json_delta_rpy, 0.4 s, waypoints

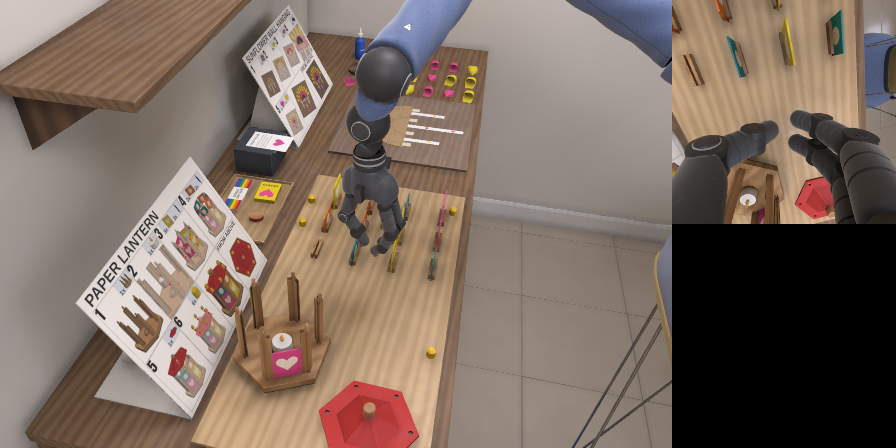R 693 -118 958, -8 3 -100, -96 27 8, 12, tips 0 -18 176, 15 16 178, -15 16 178. Base. Camera 551 764 1742, 18 -75 -64, -97 -25 1

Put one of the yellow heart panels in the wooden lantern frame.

{"arm": {"position": {"x": -35.7, "y": -96.2, "z": -40.8}, "rotation": {"roll": 0.1, "pitch": 0.8, "yaw": 16.7}, "grip": 0.07, "thumb": {"thumb_x": 0.0, "thumb_y": 0.5, "thumb_z": 0.1}, "index": {"index_x": 0.0, "index_y": -0.7, "index_z": 0.0}, "middle": {"middle_x": 0.0, "middle_y": -0.8, "middle_z": 0.0}}}
